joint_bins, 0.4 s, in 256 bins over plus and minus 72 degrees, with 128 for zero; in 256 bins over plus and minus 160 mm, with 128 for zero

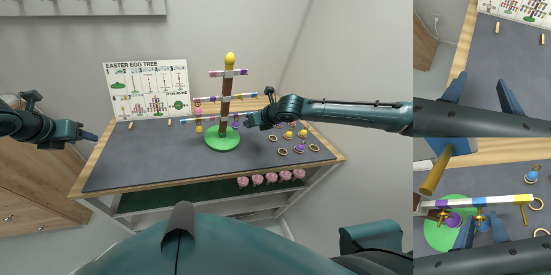R joints 97 64 -109 114 52 -47 56, 544 -258 977, 67 14 -73, 21 -98 0, 29. L joints 73 78 -69 122 66 -71 46, 478 339 1026, 57 0 -82, -1 -100 0, 56. Torso joints 409. Base. Camera 110 -12 1340, 71 -10 -70, -14 -99 0

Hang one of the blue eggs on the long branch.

127 126 128 125 128 129 128 90 128 128 128 128 128 128 128 130 128 128 128 128
